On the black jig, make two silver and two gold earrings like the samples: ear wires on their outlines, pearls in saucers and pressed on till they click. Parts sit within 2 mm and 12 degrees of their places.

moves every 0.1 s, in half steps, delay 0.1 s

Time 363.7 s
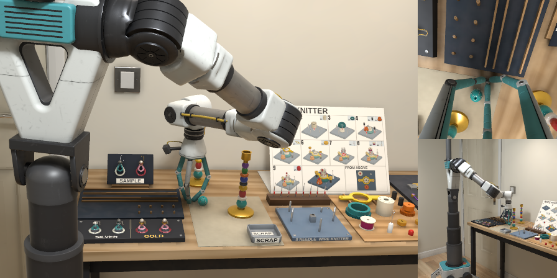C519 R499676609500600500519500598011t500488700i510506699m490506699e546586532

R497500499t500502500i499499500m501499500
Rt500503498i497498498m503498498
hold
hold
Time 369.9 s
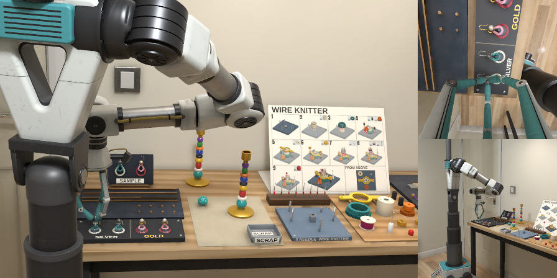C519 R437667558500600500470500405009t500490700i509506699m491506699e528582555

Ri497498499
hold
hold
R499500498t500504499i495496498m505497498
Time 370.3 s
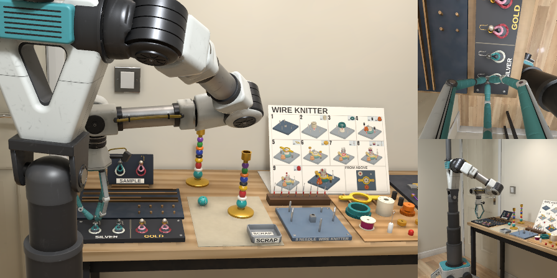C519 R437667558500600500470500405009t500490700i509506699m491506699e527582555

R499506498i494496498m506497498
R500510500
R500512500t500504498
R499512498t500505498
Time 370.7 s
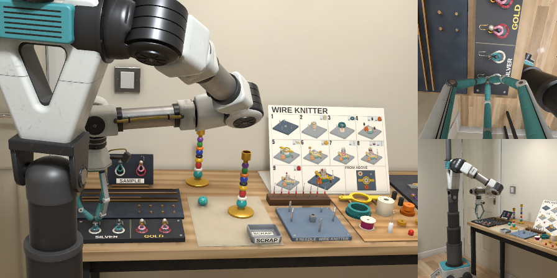C519 R437668558500600500470500405008t500490700i509506699m491506699e527583555

hold
R498506497
R499498498
hold
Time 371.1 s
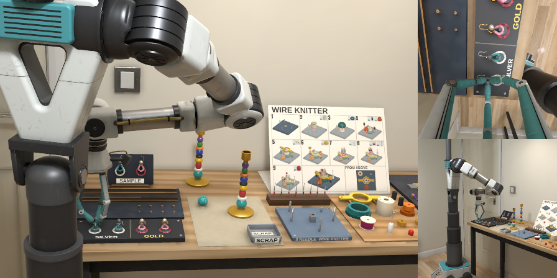C519 R438669558500600500470500405008t500490699i509506699m491506699e527583555

hold
hold
hold
hold
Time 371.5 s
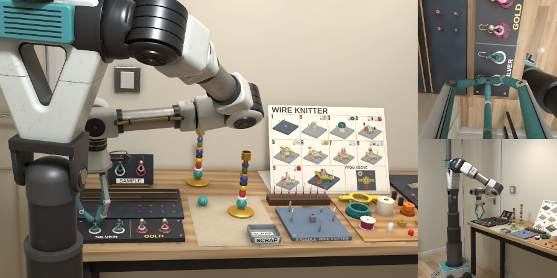C519 R438669558500600500470500405008t500490699i509506699m491506699e527583554

R498492497501498502500
R498486497t500503499i495497498m504497498
Rt500502499i496497498
R497490499500500500500
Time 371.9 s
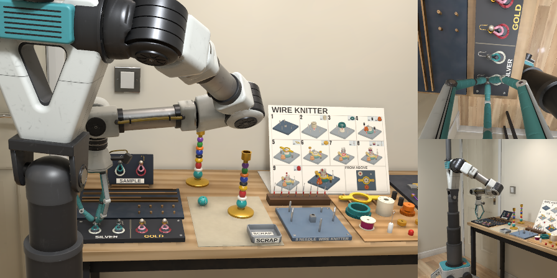C519 R438668558500600500471500404008t500490699i509506699m491506699e528583554

Rm503498499
Rt500503500i496498499m503499499
hold
hold
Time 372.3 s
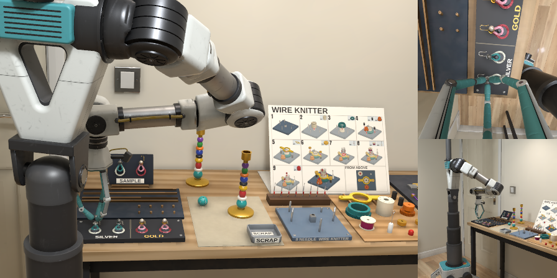C519 R438668558500600500471500404009t500489700i509506699m491506699e528582555

hold
Ri495496498m504498498
R498504497t500504498i494496498m505497498
R499508498
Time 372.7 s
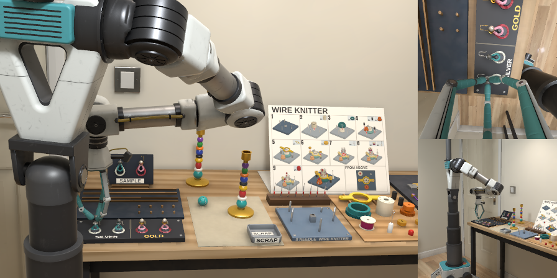C519 R438667558500600500471500404009t500490700i510506699m491506699e528582555

R499512498
R497514499
hold
hold
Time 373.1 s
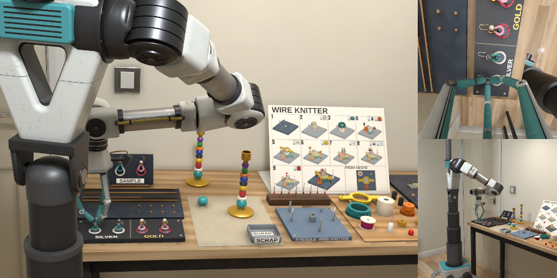C519 R438669558500600500471500404008t500490699i509506699m491506699e528583554

R499498498
hold
R497496499
hold
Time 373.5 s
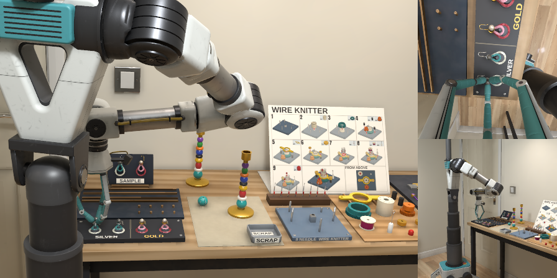C519 R438669558500600500471500404008t500490699i509506699m492506699e528583554

hold
hold
hold
hold
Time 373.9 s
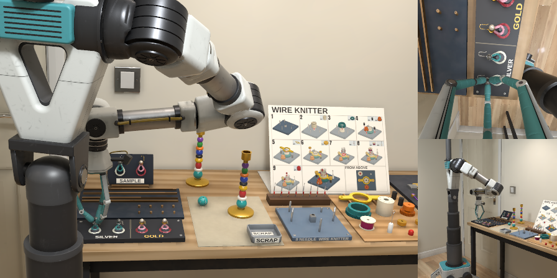C519 R438669558500600500471500404008t500490699i509506699m491506699e528583554

hold
hold
hold
hold
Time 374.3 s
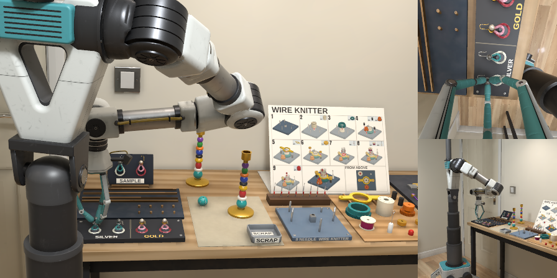C519 R438669558500600500471500404008t500490699i509506699m491506699e528583554

hold
hold
hold
Rt500502499i495497498m503498499
Rt500501500i499499500m501499500
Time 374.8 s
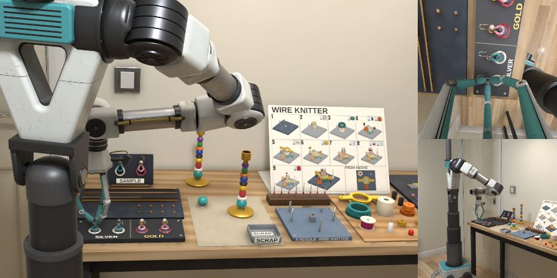C519 R438669558500600500471500404008t500490699i509506699m491506699e528583554

Rt500499500i501500500m499500500
Rt500499500i501501500m499501500
Rt500498500i502501500m498501500
hold
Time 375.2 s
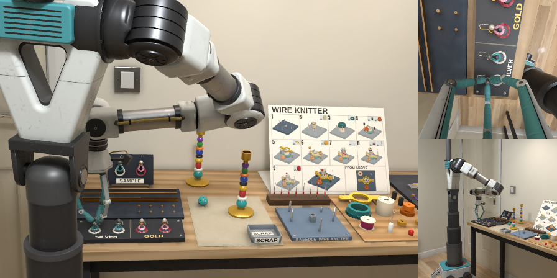C519 R438669558500600500471500404011t500489699i511506699m490506699e528583554

hold
R498492497t500499500
R498486497t500503500i497498500m502498500
Rt500504500i496497500m503498500
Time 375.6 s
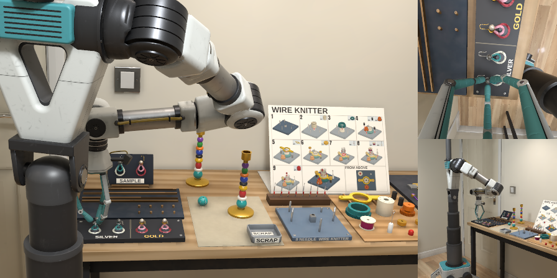C519 R438669558500600500471500404014t500487699i512507700m489507699e528583554

R497490499t500504500i496497500m503498500
Rt500499500i500500499m504498500
hold
Rm504498500
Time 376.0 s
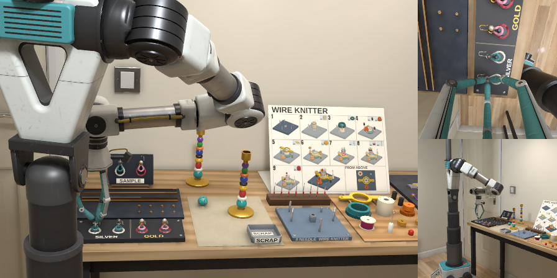C519 R438668558500600500471500404009t500489700i510506700m492505699e528582555

Rm504498500
R499498498m504498500
Rt500510497i489493496m510494495
Rt500525489i471483485m527484484
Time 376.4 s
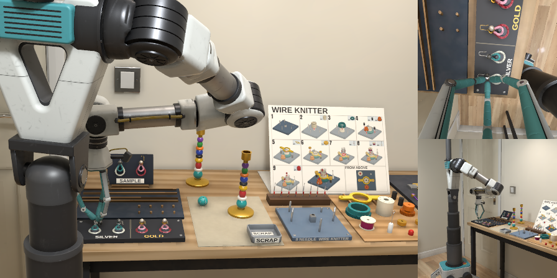C519 R437668558500600500471500404006t500488700i511507699m497502699e528582555

Rt500504500i498499501m499500501
Rt500501502i499500502
hold
Rt500505500i496498500
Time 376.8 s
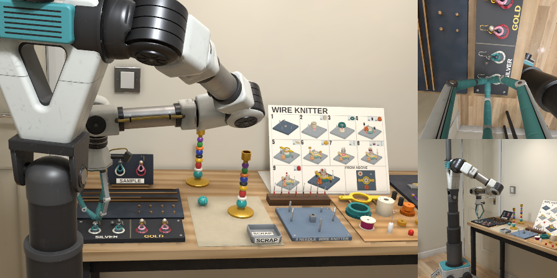C519 R438667558500600500471500404001t500492699i508504699m498502699e528582555

R497500499i495497500
R497506499t500506497i493496497m507496497
R496514498t500506498i493496497m507495497
R498520497t500506498
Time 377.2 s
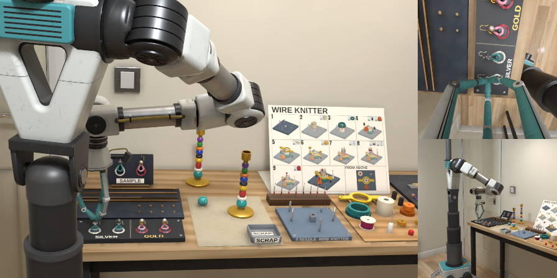C519 R438668558500600500471500404000t500494700i506503701m497503700e528582555

R498522497
Rm508494497
Rt500506497i492495496m510494496
Rm510495496
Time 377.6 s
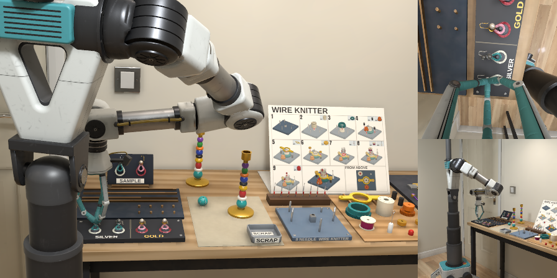C519 R437670558499600500471500404000t500496699i505503699m498501699e527583554

Ri492494497
Ri494493498
R503508498i494494497
Rt500507498
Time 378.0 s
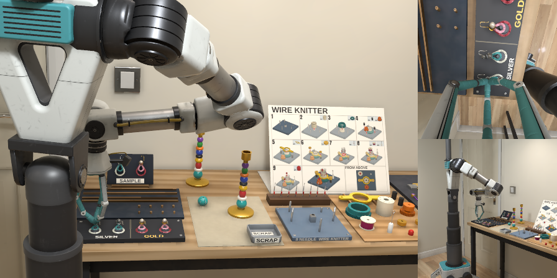C519 R437670558499600500471500404000t500496698i502504698m498501699e527583554

R503512498
R503516498
hold
Ri494493498
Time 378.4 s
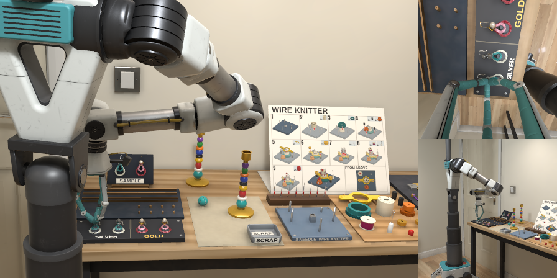C519 R437670558499600500471500404000t500496698i502505698m498501699e527583554

hold
hold
R502520496
R502524496
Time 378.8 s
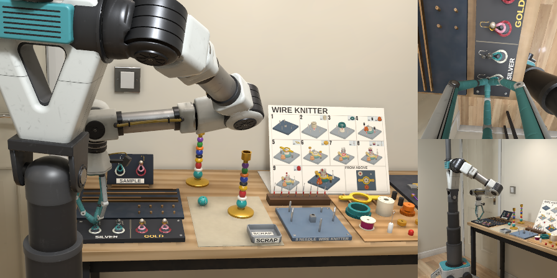C519 R437670558499600500471500404000t500496698i502505698m498501699e527583554

hold
hold
hold
R504528495
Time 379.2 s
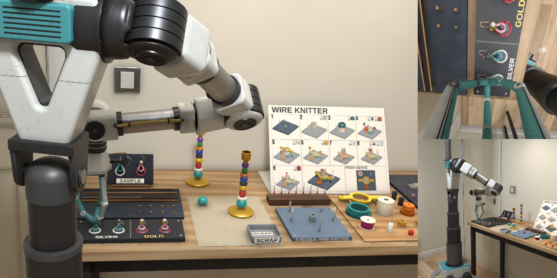C519 R437671558499600501471500404000t500496698i502506698m498501699e527584554

R504530495
R504532495
hold
hold
